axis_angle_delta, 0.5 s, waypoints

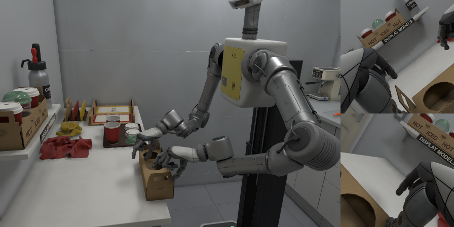R 534 43 939, 38 16 -91, 84 36 41, 30, tips 14 20 133, 17 86 135, 6 47 80, -11 35 73. L 462 248 981, 53 -12 -84, -82 18 -55, 47, tips 11 -7 134, 16 -94 136, 6 -47 81, -11 -36 72. Base. Camera 622 1126 1505, -19 -93 -31, -98 19 2

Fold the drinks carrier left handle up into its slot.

right position: 0.1 0.0 -0.5; rotation: 0.23 -0.94 -0.25 0.4; gripper: 3.4; thumb: -0.1 -0.4 0.1; index: -0.1 0.0 -0.1; middle: 0.0 -0.1 0.1; ring: 0.0 0.0 0.0
left position: -2.2 0.4 0.6; rotation: -0.30 0.10 -0.95 0.4; gripper: 4.7; thumb: 0.0 -0.1 0.0; index: 0.0 0.1 0.0; middle: 0.0 0.1 -0.1; ring: 0.0 0.0 0.0
base: 0.0 0.0 0.0
